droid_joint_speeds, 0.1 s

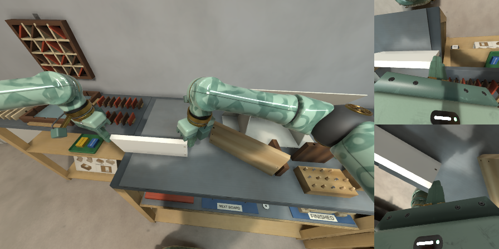R joints 90 15 -83 98 116 -105 75, 452 17 139, 0 15 -99, 65 -75 -11, 0. L joints 122 68 -121 113 124 -83 -134, 447 320 140, 2 -16 -99, 32 94 -15, 0. Torso joints 290. Base. Head 5 46. Camera 167 7 526, 70 6 -72, 8 -100 0

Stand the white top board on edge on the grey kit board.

[0.09, 0.08, -0.08, 0.45, 0.02, 0.05, 0.36, 1.00, 0.14, 0.33, 0.01, 0.43, -0.03, -0.21, 0.24, 1.00, 0.000, 0.000, 0.000, 0.00, 0.00, 0.00]
